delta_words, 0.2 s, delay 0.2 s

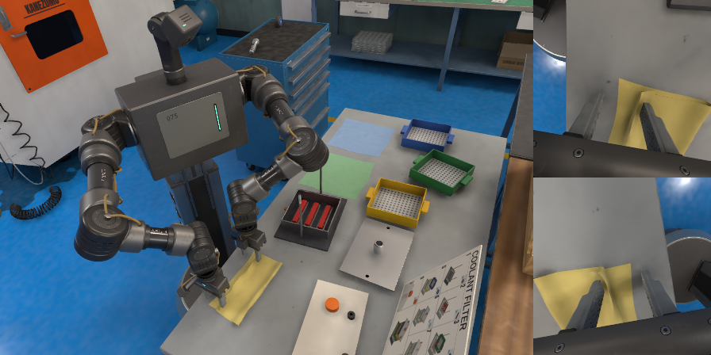R -255 1023 655, 0 100 0, -84 0 55, 50. L -147 1023 820, 0 100 0, 83 0 -55, 49. Base. Camera 1041, -6 64 77, 100 9 0

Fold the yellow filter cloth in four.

R left 6 away 4 tipaway 0 L left 6 away 5 B500500500
